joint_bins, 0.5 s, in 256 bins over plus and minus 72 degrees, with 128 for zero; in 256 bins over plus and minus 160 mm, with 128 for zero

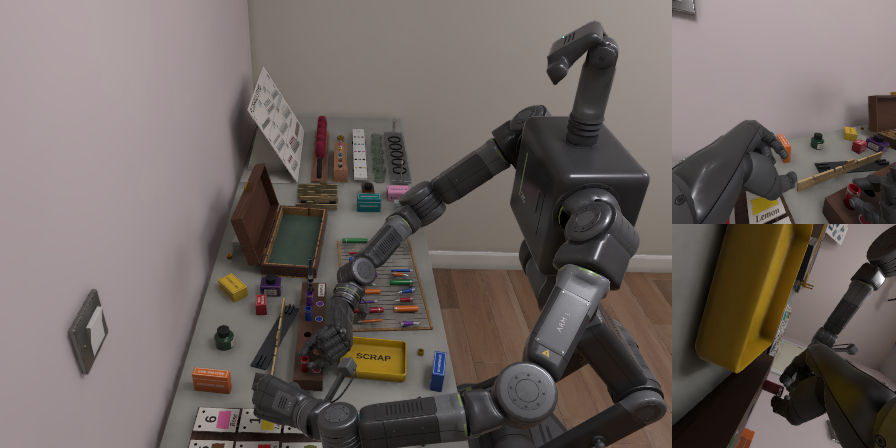R joints 52 -1 -72 60 96 -16 -126, 548 231 65, 80 48 -36, -50 86 3, 11, tips 15 28 124, 15 65 125, 7 43 73, -10 41 63, -22 40 58. L joints 44 47 -43 55 137 -43 -43, 615 324 92, 21 -74 -64, -92 7 -38, 11, tips 15 -29 124, 15 -66 125, 7 -43 74, -10 -40 66, -21 -39 59. Torso joints 313. Base. Camera 493 1087 980, 0 -83 -56, -100 -2 2

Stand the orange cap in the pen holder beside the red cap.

136 135 117 141 106 134 164 31 128 128 128 128 128 128 128 128 128 128 127 129 128 128 128 128 128 128 128 128 128 128 29 128 128 128 128 128 128 128 128 128 128 128 128 128 128 128 128 128 128 128
